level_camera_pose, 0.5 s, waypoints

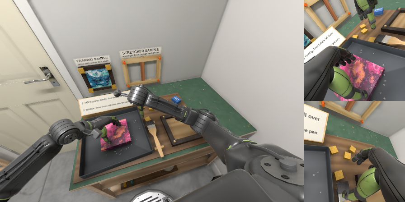R -38 482 418, 0 100 -1, 27 1 96, 75, tips 15 2 124, 24 92 126, 6 92 126, -10 40 66, -22 39 59. L -186 507 289, 27 96 0, -26 8 -96, 80, tips 15 0 124, 21 -94 126, 5 -94 126, -12 -95 122, -28 -96 107. Base. Camera 1429, 0 71 71, 100 0 0
R491620354500600499527501596075t500500500i500500500m500500500r500500500l500500500 L453627322527596500474508404080t500500500i500500500m500500500r500500500l500500500 B500500500

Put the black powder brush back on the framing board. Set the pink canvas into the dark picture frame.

R476625350500600499530501596075i500499500m500499500 L437627322531595506510503401080t500501500r500500501l500500499
